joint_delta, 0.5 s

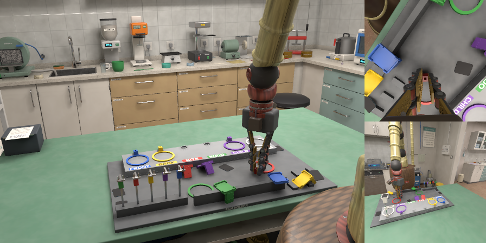R joints 20 22 39 91 0 27 -139, 533 -176 37, 0 0 -100, 88 48 0, 12. Torso joints 357. Base. Camera -114 394 483, 84 -42 -34, -46 -89 -3

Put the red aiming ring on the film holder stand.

R489496488494500523580497 B500500500
